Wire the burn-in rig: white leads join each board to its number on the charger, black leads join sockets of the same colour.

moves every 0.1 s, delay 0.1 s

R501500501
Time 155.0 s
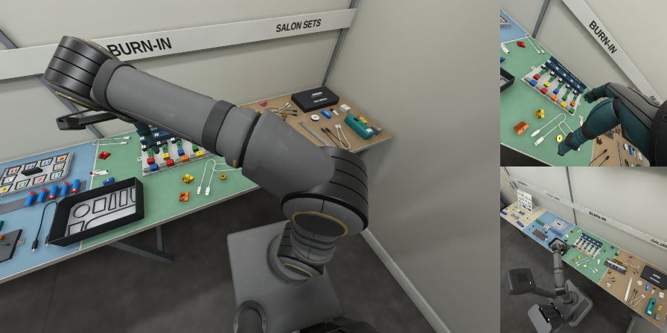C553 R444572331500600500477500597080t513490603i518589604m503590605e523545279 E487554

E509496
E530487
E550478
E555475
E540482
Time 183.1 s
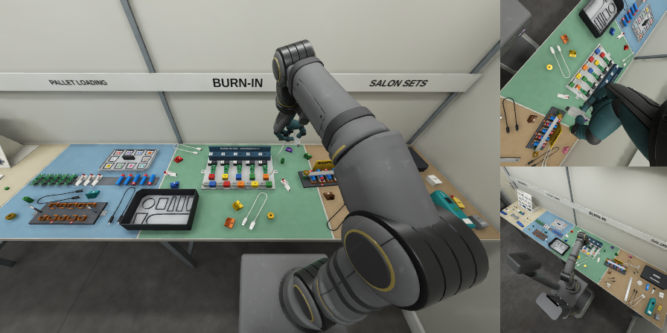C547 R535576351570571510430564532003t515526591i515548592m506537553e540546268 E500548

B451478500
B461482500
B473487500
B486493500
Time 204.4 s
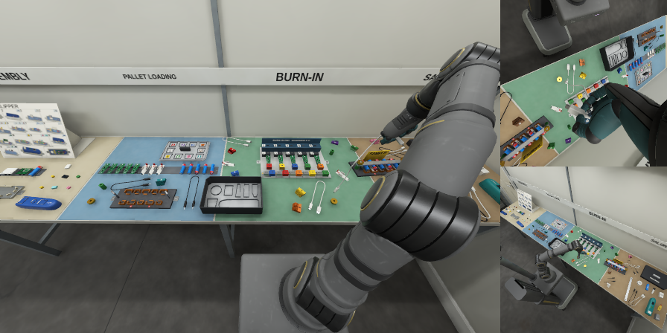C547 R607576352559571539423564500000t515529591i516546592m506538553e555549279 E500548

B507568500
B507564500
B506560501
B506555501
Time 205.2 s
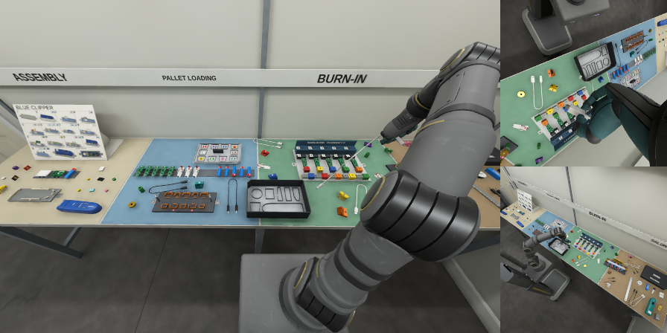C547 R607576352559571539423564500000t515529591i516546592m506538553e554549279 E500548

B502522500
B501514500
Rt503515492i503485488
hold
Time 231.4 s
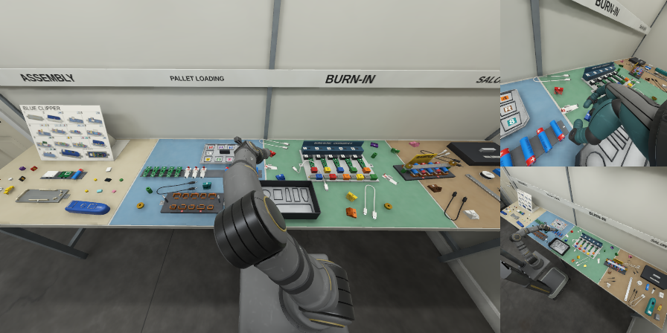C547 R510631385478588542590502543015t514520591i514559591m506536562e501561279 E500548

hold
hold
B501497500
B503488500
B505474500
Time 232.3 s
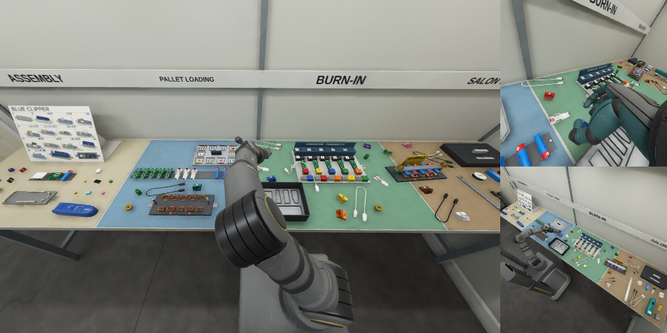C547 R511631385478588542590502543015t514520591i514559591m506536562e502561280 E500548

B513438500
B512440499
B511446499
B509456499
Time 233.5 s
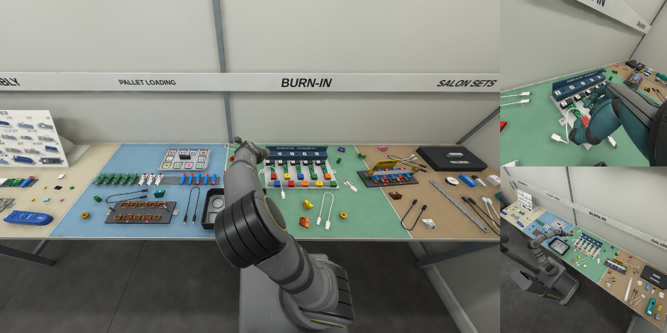C547 R511632385478588542590502543015t514520591i514559591m506536562e502561280 E500548

R501517500
R502528500
R503535501
R503541501
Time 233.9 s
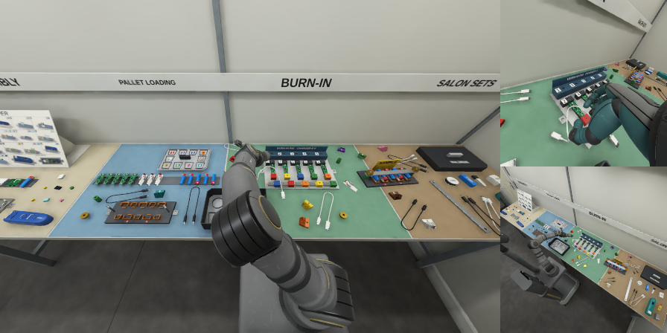C547 R511637385478588542590502543015t514520591i514559591m506536562e500563281 E500548

R503544501
R503541500
R503534500
R502525500
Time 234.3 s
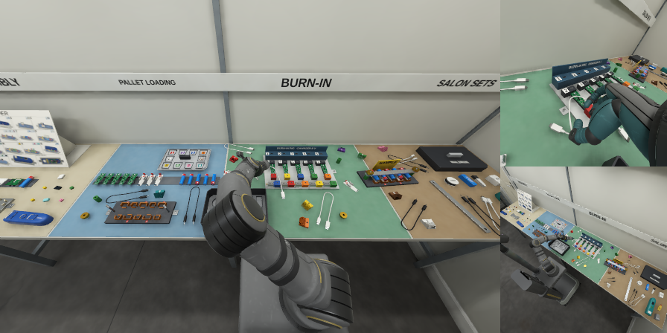C547 R511652385478588542590502543015t514520591i514559591m506536562e494570285 E500548

R502517500
R501509500
hold
R501501500
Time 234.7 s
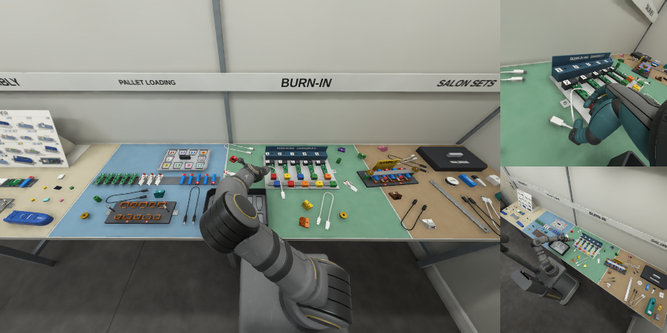C547 R512659385478588542590502543015t514520591i514559591m506536562e492574288 E500548

hold
hold
R500507505502499501500
R498514509504497502500
R495524515505496502500
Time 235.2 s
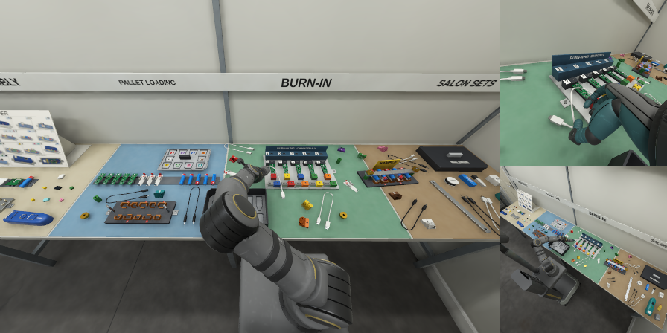C547 R512660386478588543590502544015t514520591i514559591m506536562e491575288 E500548

R494528517506495502500
R494529515
R496526511
R497519507
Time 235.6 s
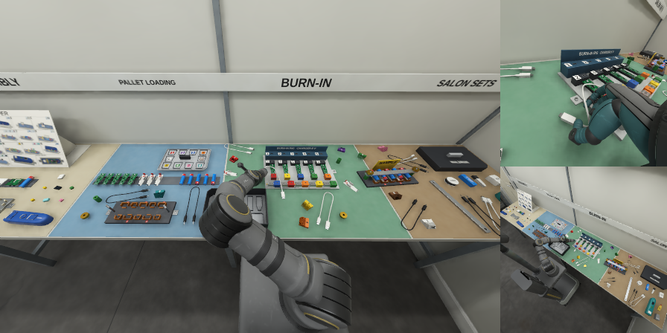C547 R509669391474584547588500548015t514520591i514559591m506536562e488584293 E500548

R499513504
R500507502m499500501
hold
hold
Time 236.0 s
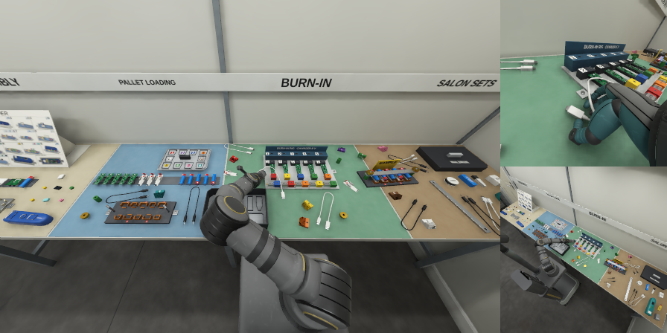C547 R508675393473584547588500548015t514520591i514559591m505536562e487589295 E500548

Rt500501500i500499500
Rt500503500i500497500
R500501501t500505500i500495500
R500501501501499500500
Ri500495500
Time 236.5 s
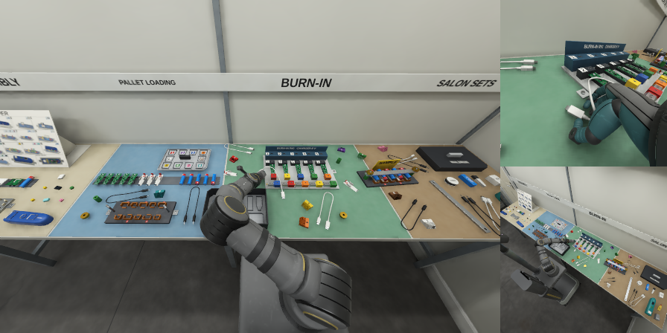C547 R508675393473584547587501548012t514521590i514556591m505536563e487589295 E500548

Ri500495500
Rt500503500i501495500
Rt500503500i501495500
Rt500504500i501495500
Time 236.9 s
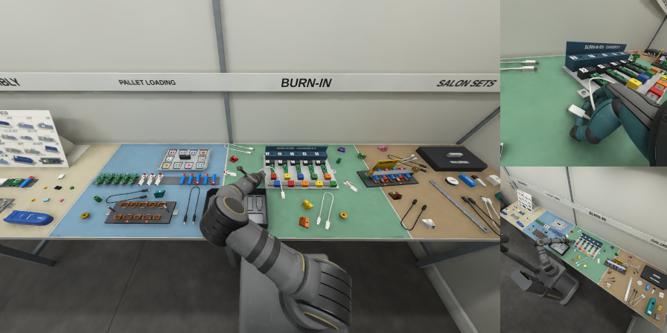C547 R508675393473584548587500549007t515524590i515551592m505536563e487589295 E500548

R502500501i501495500
Rt500505498i501495497m500500499
R501499501t501511494i502489493m501500497
R501491500499500499500t502516492i503485490
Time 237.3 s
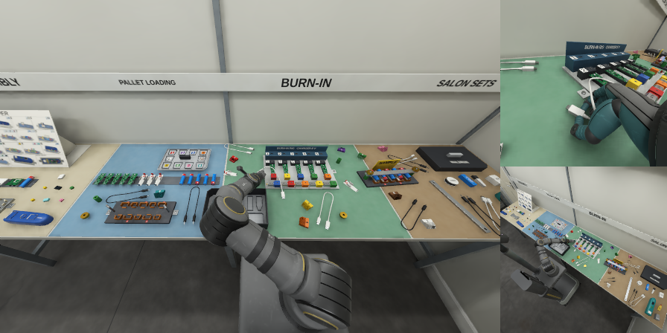C547 R508675393473584548587500549004t515526591i516548592m505536563e487589295 E500548

R501483500498499498500t501511495i502489493m500500497
R501480501493495495500t500507497i501493496m500500497
R501483502489492492500i501492496
R500485503486489490500m500500497
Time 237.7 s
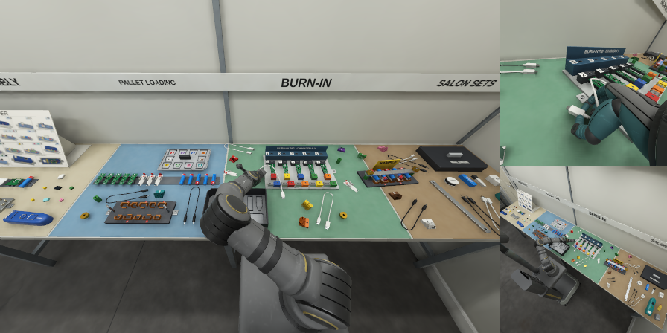C547 R508670393474586545586499551003t515527590i515548592m505536559e489585295 E500548

R500486503485488490500i502492496
R500486503485487490500
R501486503485486491500t501508497m500500497
R500486502485485492500
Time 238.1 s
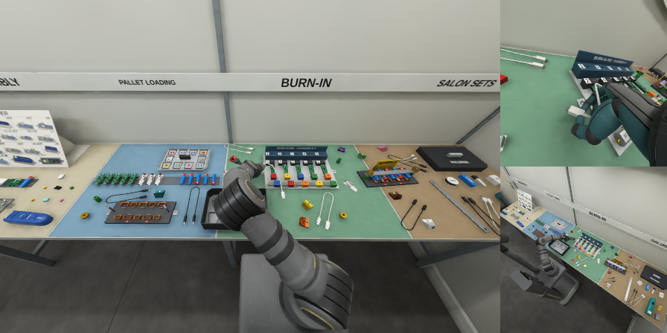C547 R508666393481595525578499563003t515527590i516548592m505537556e497577299 E500548

R500486502485485493500
R500486502485485494500
R501487503486484494500m500501499
R501487503486483495500
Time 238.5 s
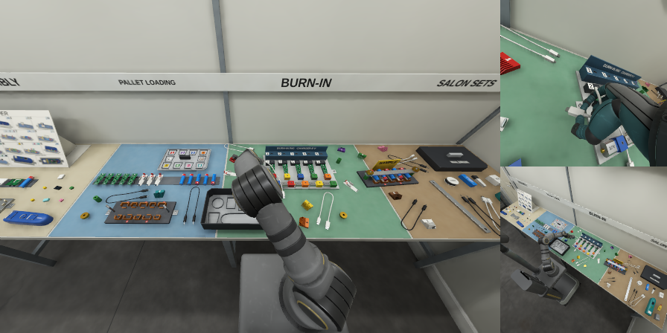C547 R508661393488599504565505575003t515527590i517548592m505537554e506572304 E500548

R501487503486483496500
R501486503487482497500
R501487503488482498500
R502487503488481499500
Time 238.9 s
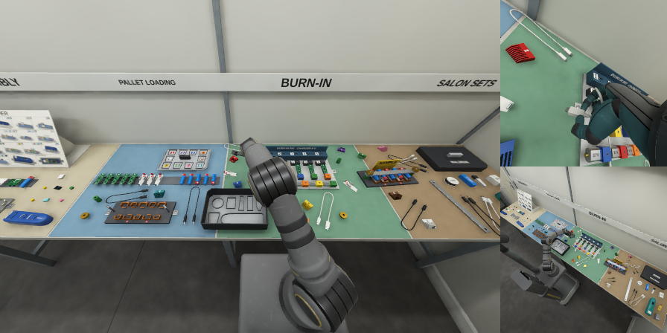C547 R508657394494599486549515586003t515527590i517548592m505538553e513570308 E500548

R502487504489481500500
R503487505489480501500
R504488505490480501500
R505489505491480501500
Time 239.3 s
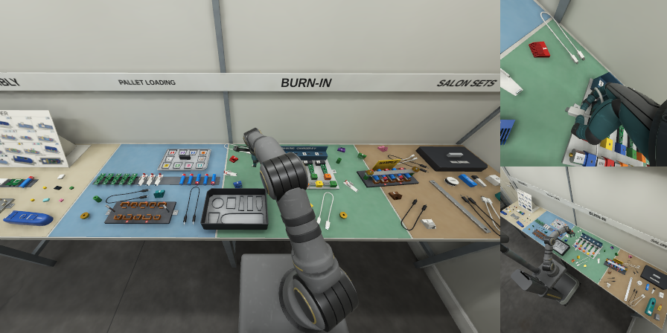C547 R509652395500596471528527592003t515527590i517548592m505538553e520571312 E500548

R505489506493479502500
R505489506494479503500
R506490507494479503500t501509496i501490494
R506491507495479503500t500508497i500492495m500500499
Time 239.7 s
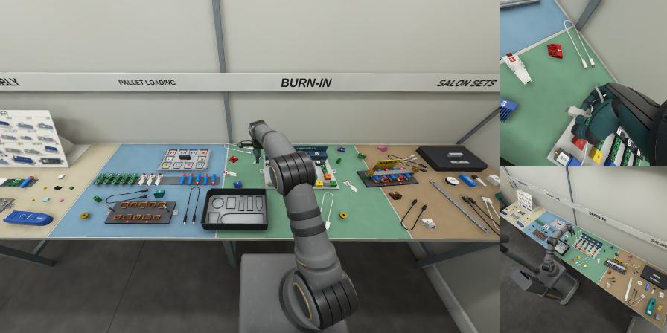C547 R511648396507593463503537593003t515527590i517548592m505538553e525573316 E500548

R507491508497478504500t501508497
R507491508498478505500t501509496i500491494
R508492508499478505500t501511495i502489493
R508494508500478505500t501510496i501490494
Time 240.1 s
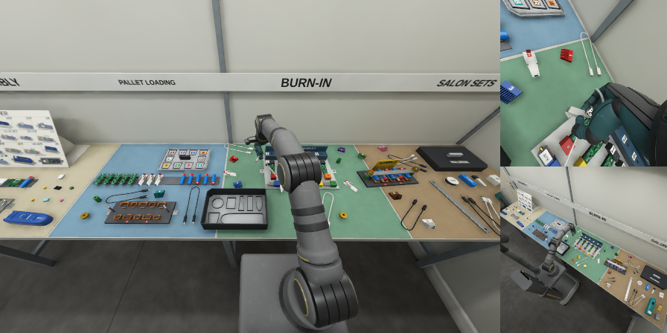C547 R513645399513591461477541588003t515527590i516548592m505538553e530576319 E500548

R508494508501479505500t501508497i499492495
R509495508503479505500i499492495
R509495507504479505500
R509496507505479506500
